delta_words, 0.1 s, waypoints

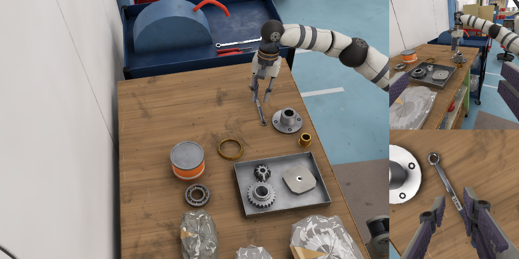R 166 937 848, -9 97 -21, -94 -1 35, 26. L 484 759 309, -51 12 85, 86 4 51, 120. Camera 1840, -5 79 61, 100 6 0

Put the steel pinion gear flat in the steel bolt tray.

R right 2 up 4 near 2 tipnear 8 cw 13 tipleft 4 close 3 L right 0
